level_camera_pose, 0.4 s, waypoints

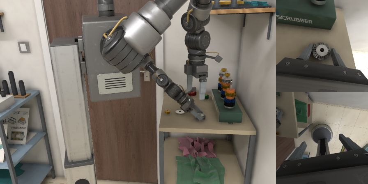R 218 372 975, 0 100 0, 20 0 -98, 110. L 328 650 1318, 71 67 -22, -29 0 -96, 61. Base. Camera 670, -1 35 94, 100 4 0
R555593494500600500520500402110 L582662579571567478471500404061 B500500500

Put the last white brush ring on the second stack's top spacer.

L582660580571567478471500404047
